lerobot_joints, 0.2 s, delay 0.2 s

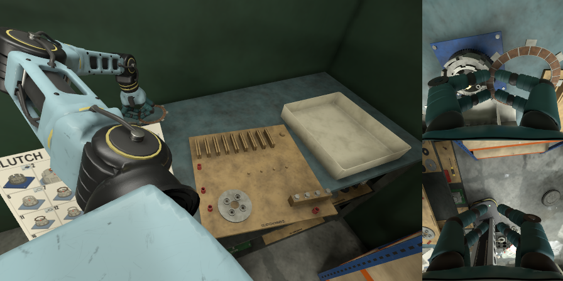R joints 91 64 -81 113 -86 99 -23, 434 -258 274, 0 0 -100, -30 -95 0, 15, tips 19 -16 131, 19 15 131, -19 16 131, -19 -16 131. L joints 59 114 -97 75 -66 60 -69, 162 714 120, 0 0 -100, 92 -39 0, 5, tips 19 10 109, 19 -11 109, -19 -11 109, -19 11 109. Torso joints 751. Base. Head 58 49. Camera 93 68 649, 34 56 -75, 85 -52 0
{"right_j1.pos": 91.1, "right_j2.pos": 63.9, "right_j3.pos": -81.4, "right_j4.pos": 113.2, "right_j5.pos": -86.0, "right_j6.pos": 98.5, "right_j7.pos": -23.1, "right_grip.pos": 13, "right_thumb_x.pos": 18.6, "right_thumb_y.pos": -15.6, "right_thumb_z.pos": 130.6, "right_index_x.pos": 18.6, "right_index_y.pos": 15.4, "right_index_z.pos": 131.0, "right_middle_x.pos": -18.6, "right_middle_y.pos": 15.8, "right_middle_z.pos": 130.7, "right_ring_x.pos": -18.6, "right_ring_y.pos": -15.6, "right_ring_z.pos": 130.7, "left_j1.pos": 59.2, "left_j2.pos": 114.2, "left_j3.pos": -97.0, "left_j4.pos": 74.7, "left_j5.pos": -66.2, "left_j6.pos": 60.1, "left_j7.pos": -69.4, "left_grip.pos": 4, "left_thumb_x.pos": 18.6, "left_thumb_y.pos": 10.2, "left_thumb_z.pos": 108.9, "left_index_x.pos": 18.6, "left_index_y.pos": -10.8, "left_index_z.pos": 108.5, "left_middle_x.pos": -18.6, "left_middle_y.pos": -10.5, "left_middle_z.pos": 108.8, "left_ring_x.pos": -18.6, "left_ring_y.pos": 11.0, "left_ring_z.pos": 109.1, "t1.pos": 751.4, "forward.pos": 0.0, "left.pos": 0.0, "turn_left.pos": 0.0, "pan.pos": 58.5, "tilt.pos": 48.7}

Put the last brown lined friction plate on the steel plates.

{"right_j1.pos": 91.1, "right_j2.pos": 63.9, "right_j3.pos": -81.4, "right_j4.pos": 113.2, "right_j5.pos": -86.0, "right_j6.pos": 98.5, "right_j7.pos": -23.1, "right_grip.pos": 13, "right_thumb_x.pos": 18.6, "right_thumb_y.pos": -15.6, "right_thumb_z.pos": 130.4, "right_index_x.pos": 18.6, "right_index_y.pos": 15.2, "right_index_z.pos": 130.9, "right_middle_x.pos": -18.6, "right_middle_y.pos": 15.8, "right_middle_z.pos": 130.7, "right_ring_x.pos": -18.6, "right_ring_y.pos": -15.3, "right_ring_z.pos": 130.3, "left_j1.pos": 65.0, "left_j2.pos": 117.5, "left_j3.pos": -107.3, "left_j4.pos": 68.9, "left_j5.pos": -61.9, "left_j6.pos": 58.8, "left_j7.pos": -107.4, "left_grip.pos": 0, "left_thumb_x.pos": 18.6, "left_thumb_y.pos": 2.3, "left_thumb_z.pos": 102.9, "left_index_x.pos": 18.6, "left_index_y.pos": 0.2, "left_index_z.pos": 100.6, "left_middle_x.pos": -18.6, "left_middle_y.pos": 0.5, "left_middle_z.pos": 100.9, "left_ring_x.pos": -18.6, "left_ring_y.pos": -1.0, "left_ring_z.pos": 99.1, "t1.pos": 751.4, "forward.pos": 0.0, "left.pos": 0.0, "turn_left.pos": 0.0, "pan.pos": 58.4, "tilt.pos": 48.7}
